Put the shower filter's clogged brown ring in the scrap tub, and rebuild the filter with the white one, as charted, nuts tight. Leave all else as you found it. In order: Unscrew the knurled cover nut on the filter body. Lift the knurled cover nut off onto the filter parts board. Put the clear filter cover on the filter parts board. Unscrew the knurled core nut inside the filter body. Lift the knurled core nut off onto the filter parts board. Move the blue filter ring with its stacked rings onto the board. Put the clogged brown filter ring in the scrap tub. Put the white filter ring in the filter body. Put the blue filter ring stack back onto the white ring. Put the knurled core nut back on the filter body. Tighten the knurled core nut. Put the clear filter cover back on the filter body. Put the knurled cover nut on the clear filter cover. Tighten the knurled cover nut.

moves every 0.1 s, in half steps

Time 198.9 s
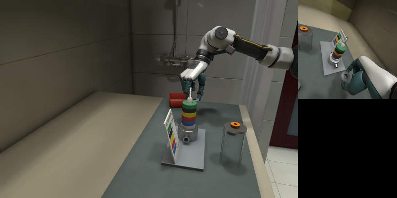C521 R542569435506599490416500446016t515525624i515568625m507544565r491541558l479540553e633536430

R487394462500480500500
R485402451500480500500i502489497m500501498r499501499l500501499
R483410444500480500500
R478416434500480500500
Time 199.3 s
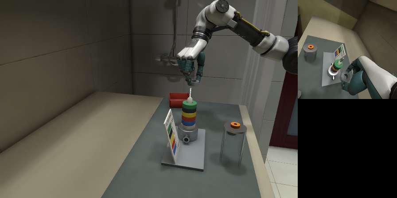C521 R538550425507599491425500434016t515525624i515568625m507545563r490542557l479541552e623531426

R475426424500478500500t501511498r500501499l500501499
R476456427501476498500
R479484436500474500500
R489512458498482499500
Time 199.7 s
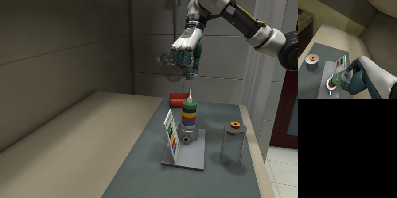C521 R532543410509599493438500422016t515525624i515568625m507545563r490542556l478542551e612525415

R497524482500490500500
R503518497
R503504499
hold
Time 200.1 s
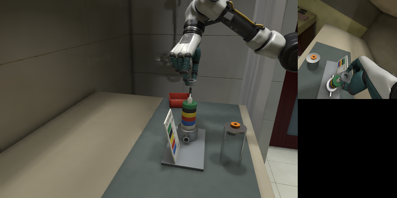C521 R532546410510599493440500420016t515525624i515568625m507545563r490542556l478542551e611526413

hold
R502506494
R504518495
R505532497
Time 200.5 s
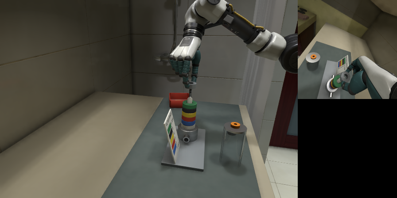C521 R532549409510599493440500420016t515525624i515568625m507545563r490542556l478542551e612527413

R504540499
R503536499
R503528497
R501522496
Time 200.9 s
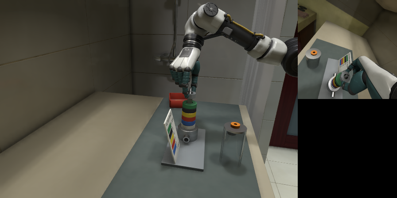C521 R532557409510599493440500420016t515525624i515568625m507545563r490542556l478542551e613530412

R503516497
R503506499
R503500499
hold
hold
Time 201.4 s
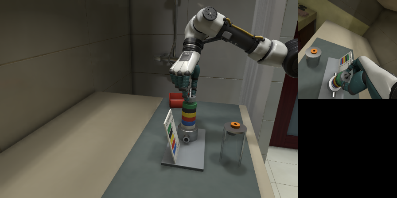C521 R532559409510599493440500420016t515525624i515568625m507545563r490542556l478542551e614530412

R503496499500542500500
R503496499500584500500
R504496499500606500500
R505496497500610500500
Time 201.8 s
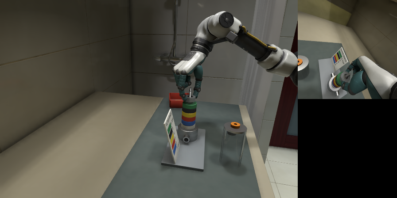C521 R532559409506599489409500459016t515525624i516567625m507545563r490542556l478542551e623541411

R505496497501610503500
R503496497502610501500
R503496497500610500500
R504496495500608500500
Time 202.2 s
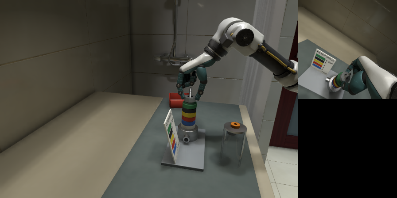C521 R533559409496599488407500536016t514525624i516567625m507545563r490542556l478542551e627549394

R504496495503610499500
R502496494503612499500t503512498i501491498r500501500
R502496494503614499500
R502496494501614498500
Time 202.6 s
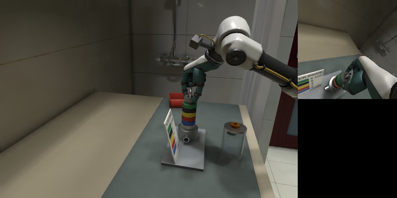C521 R533559409488599495463500593016t514525624i515568625m507545563r490543556l478542551e621544378

R499496496501610498500
R499496496501604498500
R501496496501584498500
R501496496501546498500t505511497
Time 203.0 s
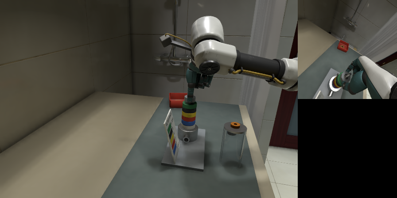C521 R533559409488599504534500594016t513526624i515568625m507545563r490543556l478542551e608529375

R503494499
R503494499500502500500
hold
hold
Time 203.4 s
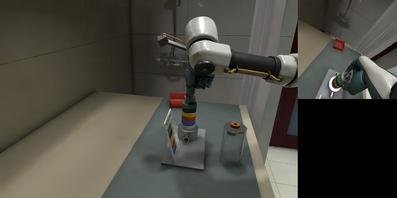C521 R533559409489599506540499591016t514525624i515568625m507545563r490543556l478542551e606527375

R503496499500500500500
hold
hold
hold
R501496498t503508499i501493499
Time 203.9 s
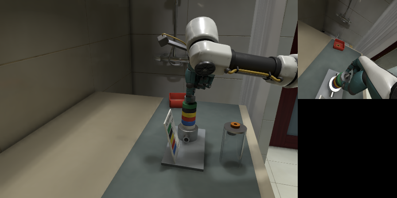C521 R533560409488599506541499591016t515525624i515568625m507545563r490543556l478542551e607528375

R501496498499492497500t501502500i500498500
R500496500499460497500t500499500i500501500
R500496500498426499500t500497500i500503500
R502496501498402499500t500495500i500505500
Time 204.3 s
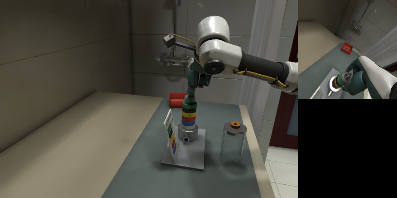C521 R532559409488599500505500600020t515523624i515571625m507545563r490543556l478542551e612534375

R502496501500392500500
R502496501500388500500
R503496499500388500500m500499504r500499502l500499501
R503496499500388500500m500499506r500500504l500498505
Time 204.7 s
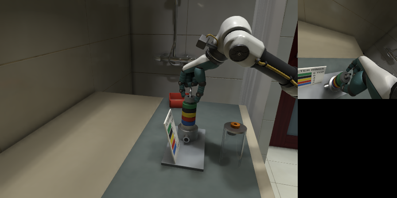C521 R533559409492599491431501572025t515519624i515574626m507544565r490543557l478541551e624547382

R500496500500388500500i500501500r500499504l500499504
R498496499499392502500m500500506r500497505l501498504
R499496497500392500500m499500506r500497504l501499504
R501496496500390500500r500499504l501499504
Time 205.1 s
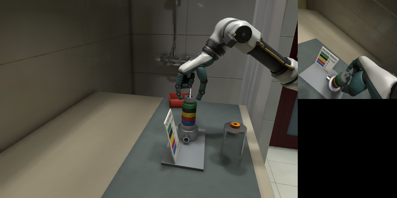C521 R532559409500599489400500501025t515519624i515575626m506544572r490540563l479539557e627547400

R501494496498386499500r500501503
R501496498498388499500m500500501r500500502
R499494497498392499500r500500502l500500501
R501494498498408499500
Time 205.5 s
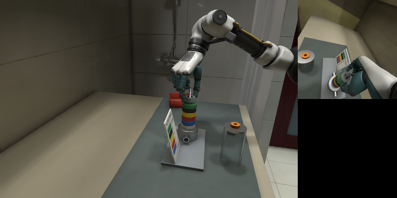C521 R532559409508599492430500429025t515519624i515575626m506543574r490540566l479539559e618536412

R503492497498448499500
hold
R505496497
R504496499500500500500
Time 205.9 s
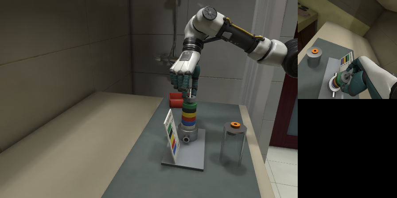C521 R533559409510599493441500419025t515519624i515575626m506543574r490540566l479539559e614530412

hold
hold
hold
R501496498t500503500i500497500
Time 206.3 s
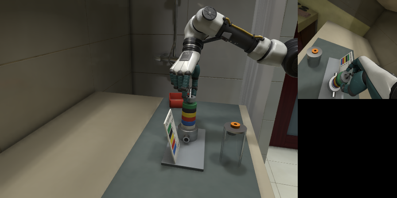C521 R532559409510599493441500419025t515519624i515575626m506543574r490540566l479539559e614530412

Rt500505500i500494500
Rt500505500
Rt500505500i500494500
R503496497500502500500t500504500i500494500
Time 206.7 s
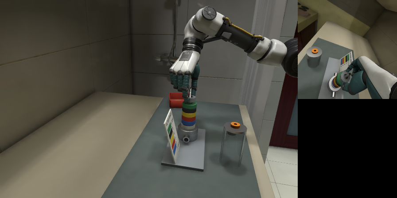C521 R532559409510599493441500419018t515524625i515570626m506543574r490540566l479539559e613530412

R503498497500508500500t500502499i500496499
R503498499500542500500t501506498i501493498m500500499r500500498l500501499
R504498499500580500500t502511497i502489497m500500497r500500497l501500497
R506498500502604501500t502512497
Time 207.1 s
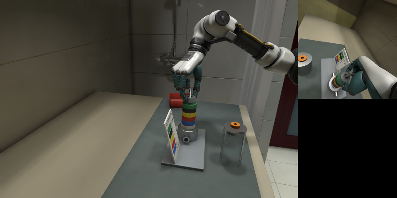C521 R532559409506599490414500448017t515524624i516569625m506543572r490540564l479539558e620537412

R507496498502610501500m500500497r500500497l501500497
R506496496500612500500i501489497m500500497r500500497l501500497
R504496495500610500500t502510498m500500497
R504496495500610500500m500500497r500500497l500500498
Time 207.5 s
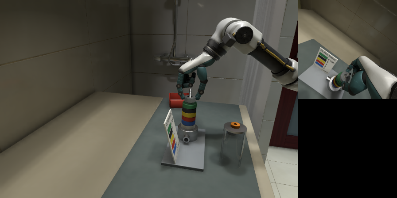C521 R533559409497599488404500526016t515525624i516569625m506544569r491540561l480539555e628548399

R504496495502608501500
R504496495503610499500m500500497r499500497l500500498
R502496494501612498500
R502496494501614498500
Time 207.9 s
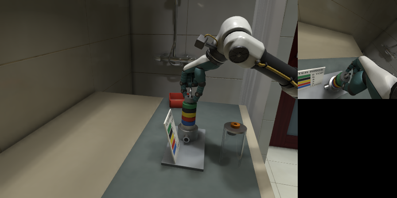C521 R533560409489599493453501588017t515524624i516568625m506544565r490540558l479539553e623547381

R502496494501614498500m500501498r500501498l500501499
R500496494503610499500
R500496494503606499500
R502494494501588498500
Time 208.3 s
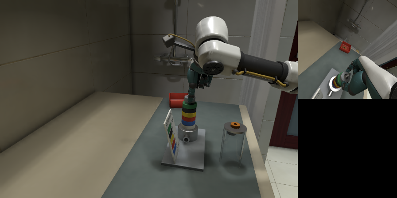C521 R533560409488599504528500596017t514525624i515569625m506545564r490541557l479540552e611533375

R501494496501546498500m500501499r500502499l500501499
hold
R503494497499502497500
hold
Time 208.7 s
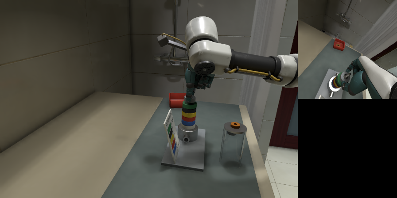C521 R533560409489599505541500591018t515524624i516568625m506545563r490542556l478541551e607528375

hold
Rt501507499i500494499
R501494498500492500500t500501500i500499500
R501496498500460500500t500498500i500502500
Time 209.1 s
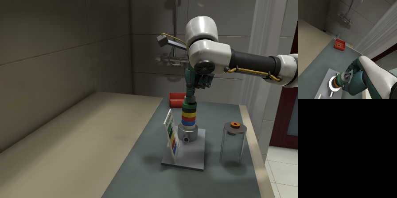C521 R533559409489599504535500594019t514524624i515569625m506546563r490542556l478541551e607528375

R503496499499426502500t500496500i500504500
R504496499500404500500
R504496501500394500500m500500501
R502498501500388500500t500498500i500502500m500499505r500498503l501498502
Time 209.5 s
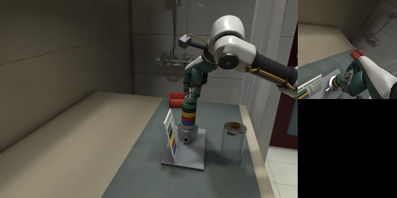C521 R533559409489599495466501594024t514520624i515573625m506545563r490542556l478541551e618542377

R502498501502388501500m500500506r500498506l500498505
R500496500502386501500m500500506r500499505
R500496500499390502500t501499500i500501500m500500505r500500503
R499496497499390502500m500499504r500500502l500501503
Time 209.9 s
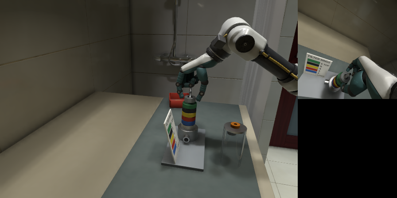C521 R533559409495599489408500540025t515519624i515575625m506545571r490541561l478539556e627549390

R501496498500390500500m500499504r500500502l501501503
R501496498498388499500
R501496498498388499500r500500502
R499496497498388499500r500500502l500499501
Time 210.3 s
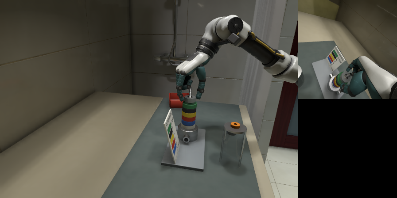C521 R533560409504599490408500461025t515519624i515575625m506544574r490541564l479540558e625543409

R499494497498388499500
R501494496498406499500r500500502
R503494497498448499500
R505494497500484500500
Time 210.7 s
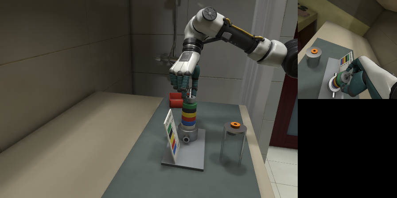C521 R532559409510599493441500419026t515519624i515575625m506544574r490541566l478539559e614530412

hold
hold
hold
R501498498
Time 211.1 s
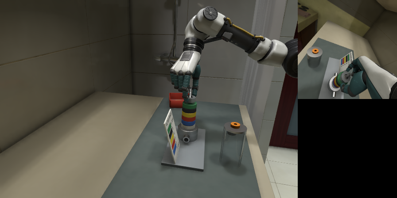C521 R533559409509599493441500419026t515519624i515575625m506544574r490541566l478539559e614530412

R499500497
hold
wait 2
Rt500504500i500495500
hold
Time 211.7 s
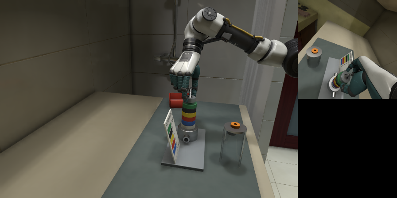C521 R532560409509599493441500419025t515519624i515574625m506544574r490541566l478539559e614530412

R503496499
Rt500503500i500495500
Rt500503500i500495500
R503496499500508500500t500499500i500499500
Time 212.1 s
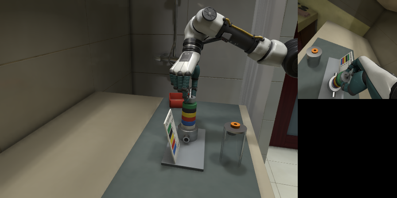C521 R532560409509599493441500420019t515523624i515570626m506544574r490541566l478539559e614530412

R503496499500544500500t500503500i501496499r500500499
R504498499500582500500t500508499i501492498m500500497r500500497l501501498
R507498498500602500500t500511498i501489497
R507496498500608500500t501509498m500500497r500500497l501501497
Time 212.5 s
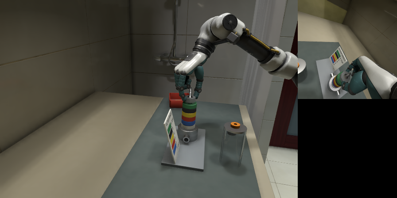C521 R533560409504599488406500467016t514525624i515568625m506544571r490541563l479540557e623541411

R505496497500612500500t502510498i501488497m500500497r500500497
R503496497502610501500m500500497l500500498
R504496495502610501500t502509498m500500497r499500497l500500498
R504496495501610498500m500500497l500500498
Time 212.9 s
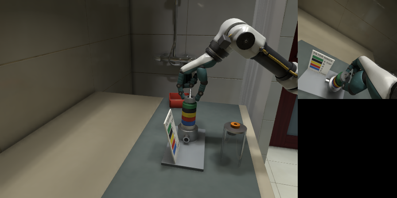C521 R533560409494599489411500545016t515525624i515568625m506544568r490541560l479540555e628549394

R504496495501610498500m500500497r500500497l500500498
R502496494503610499500
R502496494503614499500t502510498m500500497r500501497l500501498
R502496494501614498500
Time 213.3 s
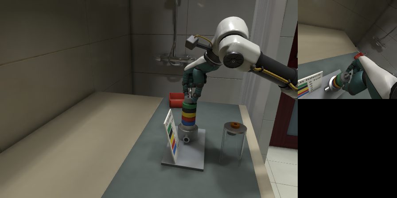C521 R533560409488599496472500596016t514524624i515567625m506544564r490541557l478541552e621544378

R502496494501612498500
R500496494501604498500m500501499r500501499l500501499
R499494496501586498500
R501494496501548498500
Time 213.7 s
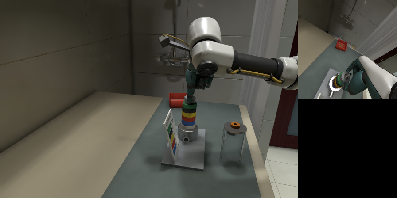C521 R533560409489599505538500592017t513525624i515567625m506545563r490542556l478542551e608530375

R503494497501516498500
hold
hold
Rt502507499i501494499r500501500
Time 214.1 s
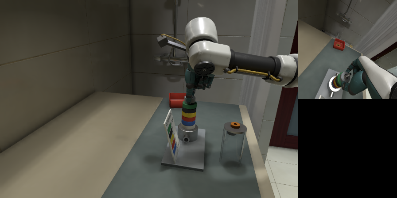C521 R533560409489599505540500591017t514524624i515567625m506545563r490542556l478542551e607528375

R501496498500492500500t500501500i500499500r500501500
R501496498500460500500t500498500i500502500r500499500
R501496498500426500500t500496500i500504500r500499500
R503496499500404500500t500495500i500504500
